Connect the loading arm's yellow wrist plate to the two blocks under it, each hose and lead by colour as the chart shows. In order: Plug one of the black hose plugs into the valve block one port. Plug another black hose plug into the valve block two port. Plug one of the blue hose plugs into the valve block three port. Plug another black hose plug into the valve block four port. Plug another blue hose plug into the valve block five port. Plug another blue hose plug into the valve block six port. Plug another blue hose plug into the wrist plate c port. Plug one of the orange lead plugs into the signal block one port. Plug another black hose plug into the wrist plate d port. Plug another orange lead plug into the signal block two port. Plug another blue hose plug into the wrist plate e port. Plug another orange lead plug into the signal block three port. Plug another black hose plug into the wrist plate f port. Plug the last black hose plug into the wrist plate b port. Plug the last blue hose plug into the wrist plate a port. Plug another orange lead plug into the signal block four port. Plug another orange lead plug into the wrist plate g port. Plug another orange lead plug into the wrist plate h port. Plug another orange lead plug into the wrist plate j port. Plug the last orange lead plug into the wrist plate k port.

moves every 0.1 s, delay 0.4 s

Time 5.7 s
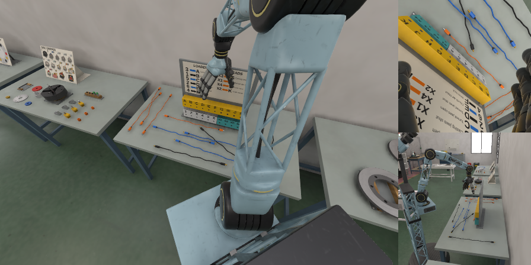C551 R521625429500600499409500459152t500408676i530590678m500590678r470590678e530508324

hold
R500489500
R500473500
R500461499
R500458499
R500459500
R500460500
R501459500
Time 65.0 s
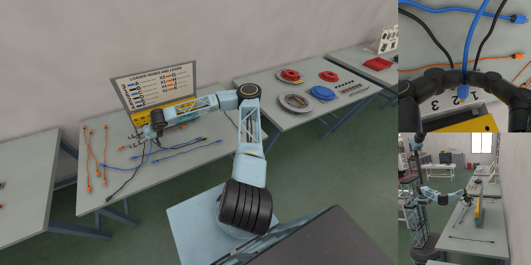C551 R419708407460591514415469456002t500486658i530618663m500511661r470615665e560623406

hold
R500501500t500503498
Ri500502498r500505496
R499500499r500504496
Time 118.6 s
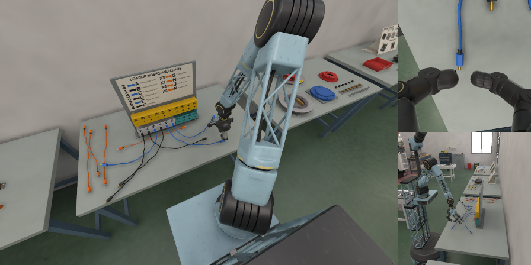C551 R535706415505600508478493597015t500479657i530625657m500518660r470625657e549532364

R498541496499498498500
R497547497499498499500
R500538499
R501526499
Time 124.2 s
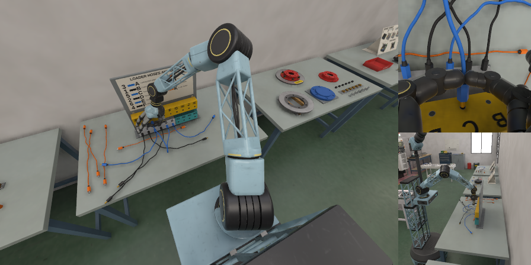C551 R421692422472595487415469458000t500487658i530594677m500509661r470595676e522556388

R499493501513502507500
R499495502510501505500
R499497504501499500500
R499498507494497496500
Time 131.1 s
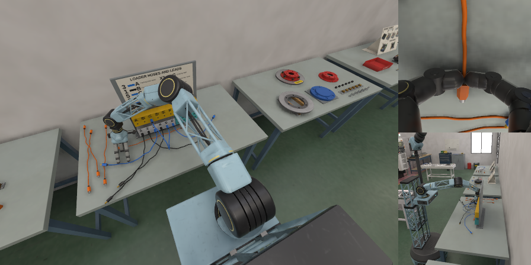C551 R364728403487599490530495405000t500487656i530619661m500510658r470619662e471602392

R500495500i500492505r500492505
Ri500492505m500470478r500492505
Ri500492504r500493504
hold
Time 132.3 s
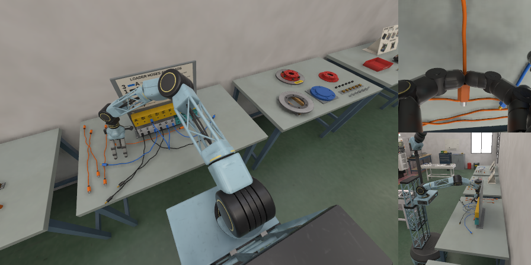C551 R362713401487599490530494405000t500488657i530595676m500510660r470598675e472592390

R477445473498504500500
R490437479498504501500
R500433484498504501500
R506432488497505502500e520465494
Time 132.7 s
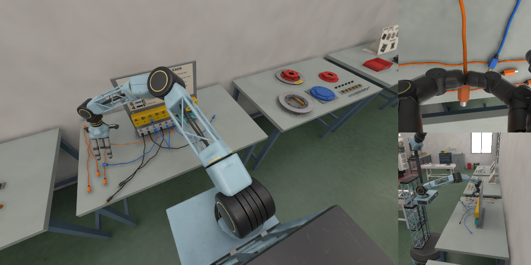C551 R348699390488599489526493404000t500488657i530594677m500510660r470598675e463588383

R509433491497505504500e526465497
R512433493497505504500e529465497
R512432492497505504500
R510432491496505503500
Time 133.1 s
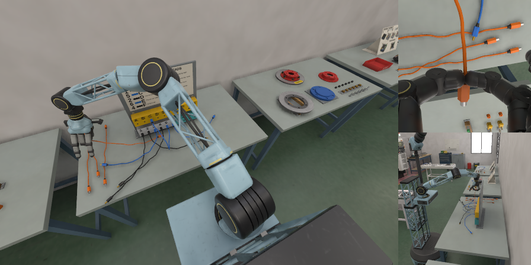C551 R342670380486598487519490402000t500488657i530594677m500510660r470598675e465571376

R511433491497505503500
R516434492497505502500
R522436491497505501500
R534444490497505501500e538469489
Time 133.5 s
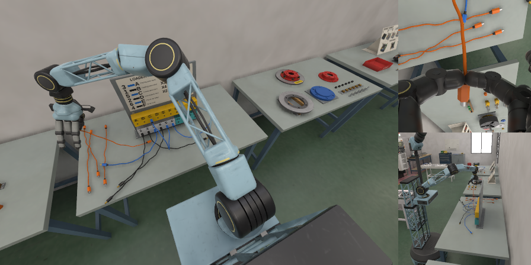C551 R346645376479597486513488402000t500488657i530594677m500510660r470598675e473560374

R545454489497505501500
R551469488497505500500
R552482489497504499500
R549492490497504499500
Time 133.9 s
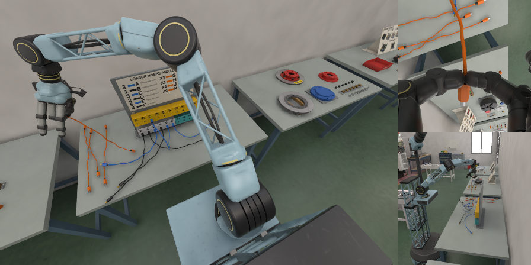C551 R354615372474595484505485401000t500488657i530594677m500510660r470598675e489542367

R547495492497504499500
R546496493498503499500
R543497493498503499500
R541498495498503499500e536483479
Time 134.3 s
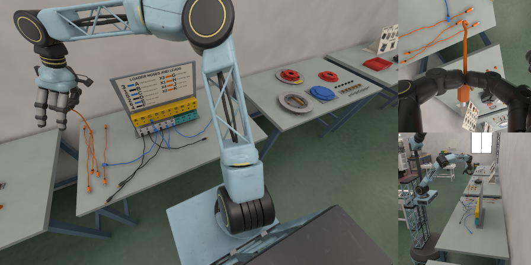C551 R374603367472595483498482402000t500488657i530594677m500510660r470598675e510529361

R539498496498503500500e533485479
R538498496498503500500
R537498498498503499500
R537498500498503499500
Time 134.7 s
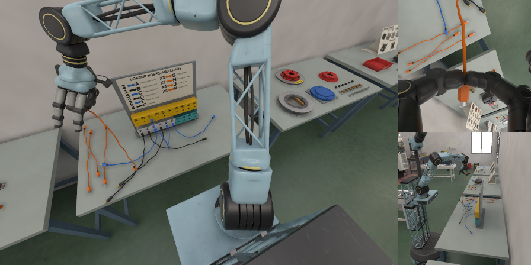C551 R391601363472594483494480402000t500488657i530594677m500510660r470598675e523523354

R536498502498503499500e536504500
R537499503498503500500e541513513
R540499507498503500500e542513509
R541499509498503500500e539509499
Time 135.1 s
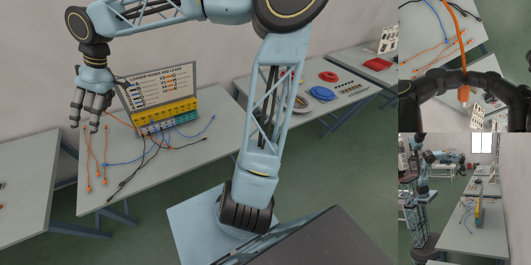C551 R406601362470594482489478403000t500488657i530594677m500510660r470598675e537518345

R528499505498502499500e525505497
hold
hold
R499500501
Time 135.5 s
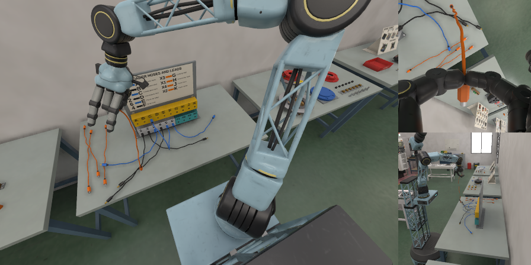C551 R422600362469593482484476404000t500488657i530594677m500510660r470598675e554520345

hold
R508499503500501500500
R523500509499502500500
R539499515498503500500
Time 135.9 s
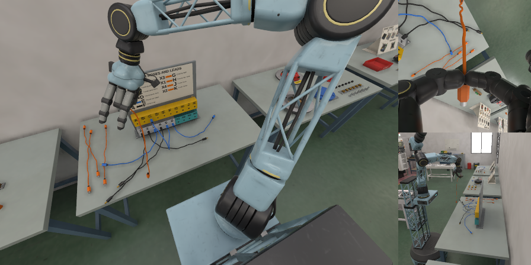C551 R429600364469593481482475405000t500488657i530594677m500510660r470598675e561521344

R552499521498505501500
R556500525498506501500e546513488
R560501527497506500500e546514486
R563500529497506500500e545517486
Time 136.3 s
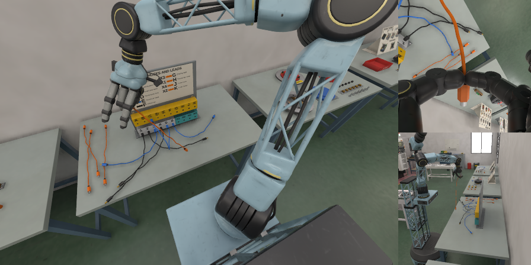C551 R433600366469593481481475405000t500488657i530594677m500510660r470598675e565522344

R566500531497506500500e544519485
R567500531497506500500e541519484
R566500531498507499500
R566500531498507499500
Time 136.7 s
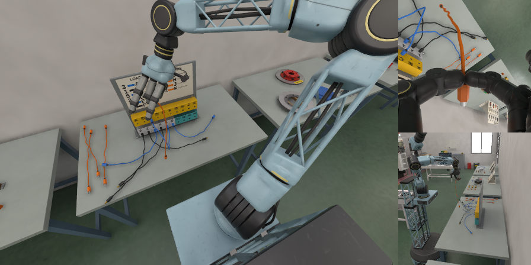C551 R459600377466592481473471408000t500488657i530594677m500510660r470598675e588530338

R566501530497507500500
R566501532497506500500e527517487
R564501536498506500500e520515492
R559502540498506500500e515514499
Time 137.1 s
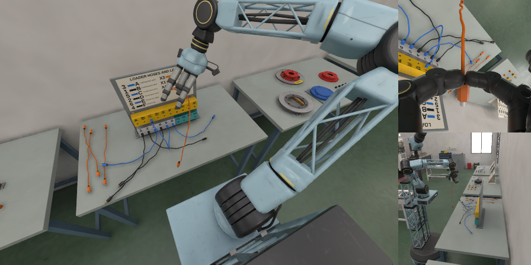C551 R483599388463591481466467412000t500488657i530594677m500510660r470598675e601536332

R554503547497507500500e509515509
R549504553498507500500e504515519
R543504558498507500500
R539504561498507500500
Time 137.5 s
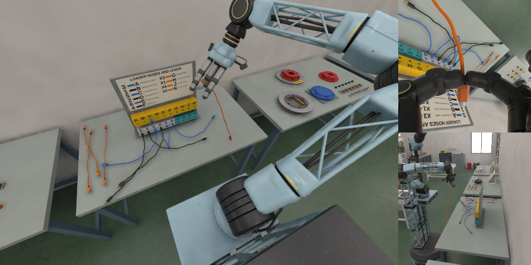C551 R513600403459589481458463417000t500488657i530594677m500510660r470598675e616546327

R536506564498506500500
R534506565499506500500
R533506564499507500500
R533505563499507500500
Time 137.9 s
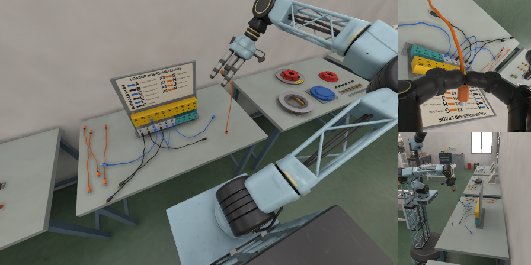C551 R531601421456588481452459422000t500488658i530594677m500510660r470598675e617552334

R530506559499506500500e479524543
R528506555500506500500e478524541
R522513551500506500500e476525540
R514525550499506500500e472528542
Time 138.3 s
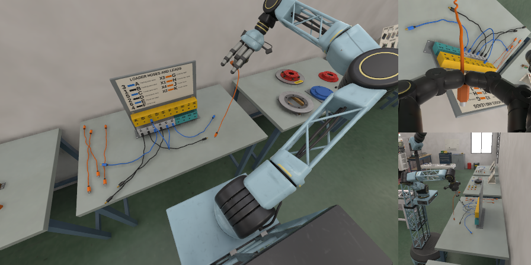C551 R546603448453586482446456429000t500488658i530594677m500510660r470598675e613560351

R498537536498506499500e483526529
R480544511499505499500e506515504
R468544488499504499500
R461545476499505500500
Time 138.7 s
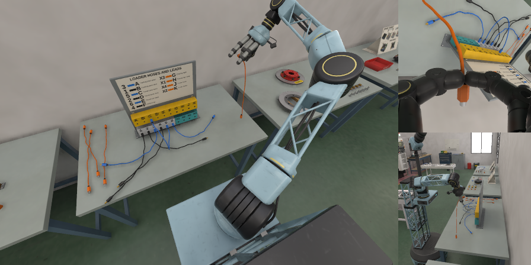C551 R559605471450585484441453434000t500488658i530594677m500510660r470598675e603571369

R456548474498505501500
R455549472498505501500
R456548471498505501500e516507489
R456549471497504500500e512509493
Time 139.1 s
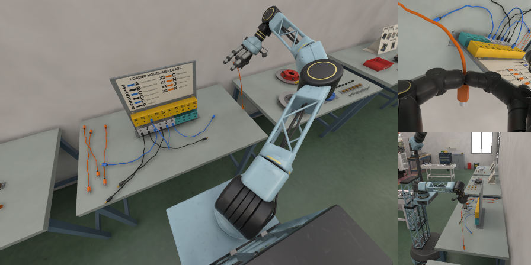C551 R553623478449584485437451440000t500488658i530594677m500510660r470598676e603579374

R456550471496504500500e507510499
R454550471496503500500
R454550471496503500500
R454549471496502500500
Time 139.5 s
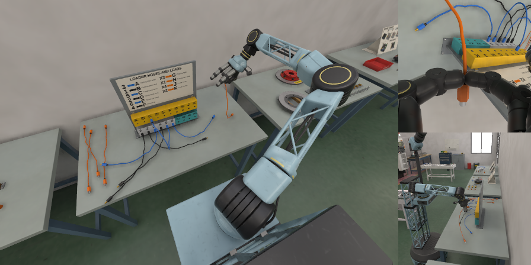C551 R535643466447584486433449446000t500488658i530594677m500510660r470598675e611580368

R455549471496502500500
R454550471495501499500e489516517
R453550471495501499500
R454550471496502500500
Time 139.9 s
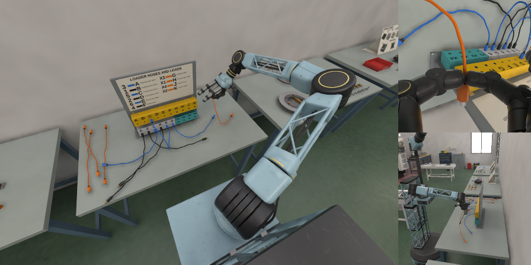C551 R517664454447583484430446453000t500488658i530594677m500510660r470598675e612584369

R455549472498503501500
R454549474499503501500
R452548480500503501500
R451546490500503501500e472525526
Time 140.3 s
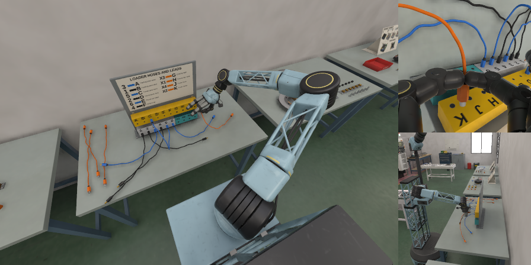C551 R498685442447582479429444458000t500488658i530594677m500510660r470598676e607590376

R454540502500503501500
R463530514
R475519519
R489508513
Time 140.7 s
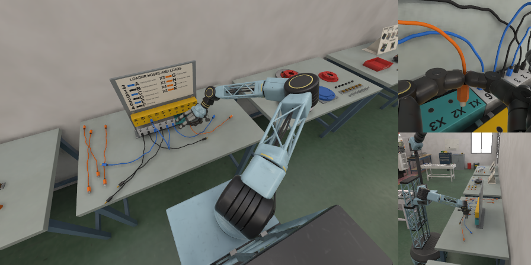C551 R479705432446581479428442462000t500488658i530594677m500510660r470598676e599597385

R497502505
hold
hold
R497498503
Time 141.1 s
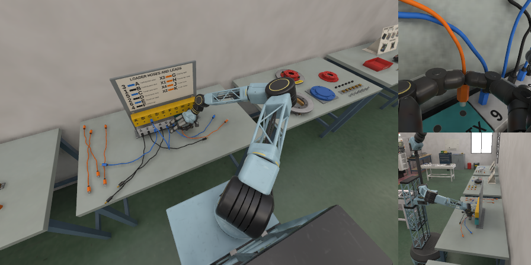C551 R463719437445581479427441465000t500488658i530594677m500510660r470598676e586608395

R495496506501501500500
R495497507
R497499506
R498500506
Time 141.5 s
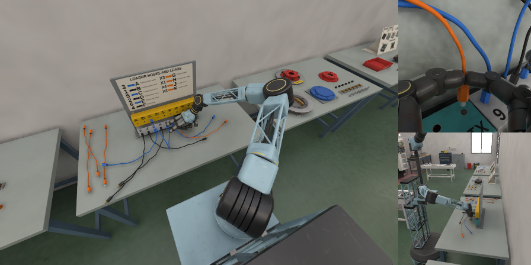C551 R463719437444581480427441464000t500488658i530594677m500510660r470598676e586608395

R498499506501500500500
R499496504506502497500
R500492502512503493500
R500489501515504491500t500520486m500469476r500499500e477441495
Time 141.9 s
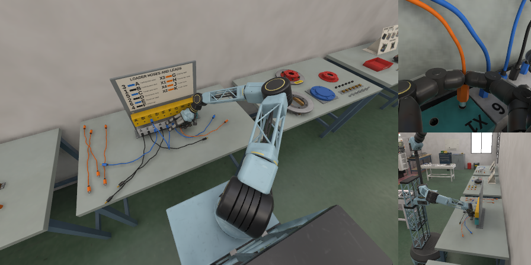C551 R461718440444581481427442465000t500488658i530594677m500510660r470598675e584608396

R500489502516503491500e471442494
R500491502517503492500e465443493
R499493503515502492500t500522484m500469475r500498501e460448493
R498495503506499493500e477479499
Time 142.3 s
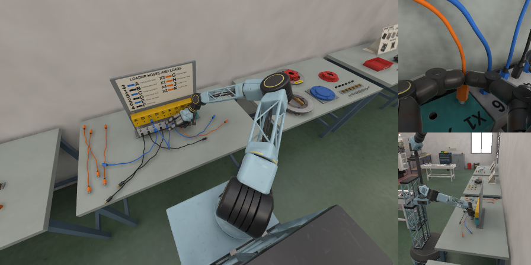C551 R461717441449586491423450461000t500487658i530594677m500509660r470598676e578594396

R499497506496497493500e496509505
R499497508494497496500e502516506
R496497509e498508504
R494497510e497504503
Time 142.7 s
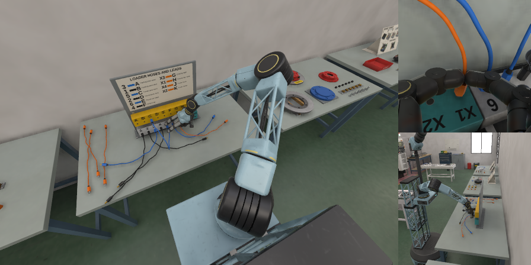C551 R461715442460591509417468455000t500487659i530594677m500509660r470596676e566578394

R494497512
R494496513
R494496512
R496497510
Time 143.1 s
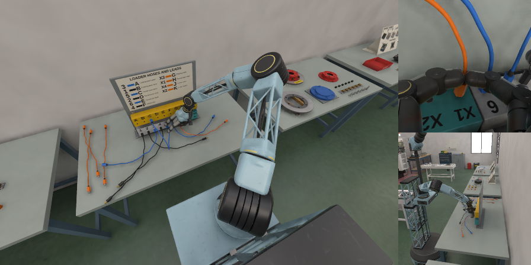C551 R460715442464593502416469455000t500487659i530594677m500509660r470595677e566582396

R498499508
R498499507
hold
R498498507
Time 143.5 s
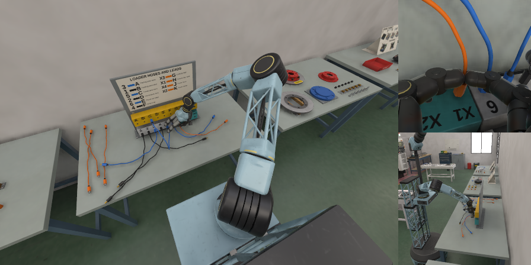C551 R460715443465594502416469455000t500487659i530594677m500510660r470595677e566583397

hold
R499498507
R501499506
R502499504
